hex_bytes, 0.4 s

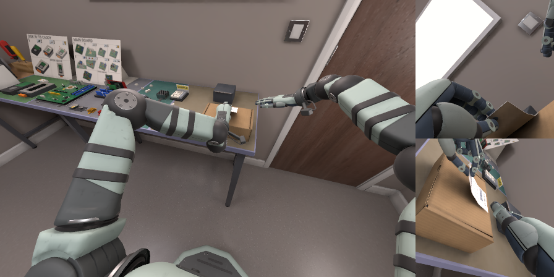R 270 347 475, -9 99 10, -68 -14 72, 25, tips 47 87 63, 22 121 81, 4 129 86, -15 121 82. L 88 347 506, 26 53 80, -1 84 -55, 0, tips 12 -39 103, 19 -46 104, 5 -49 103, -9 -36 47. Base. Head 16 45. Camera 1258, 0 71 70, 100 0 0

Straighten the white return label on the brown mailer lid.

92DA2F8EA8D580E802B188008008008008008008008008008008008007FE800802800800800FFF800800800800800800800800800800800800800800800800800
